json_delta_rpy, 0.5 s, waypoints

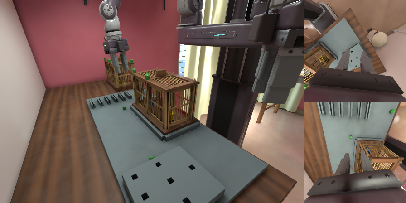R 451 -188 1003, -10 9 -99, -96 -27 7, 34. L 366 340 1045, 1 0 -100, 71 71 0, 34. Base. Camera 650 434 1137, -45 -79 -43, -86 51 -3

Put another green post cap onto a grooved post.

{"right": {"position": {"x": 14.3, "y": -8.0, "z": -158.5}, "rotation": {"roll": 3.9, "pitch": -2.9, "yaw": 29.0}}, "left": {"position": {"x": 0.3, "y": -0.1, "z": -0.1}}, "base": {"forward": 0.0, "left": 0.1, "turn_left": 0.0}}
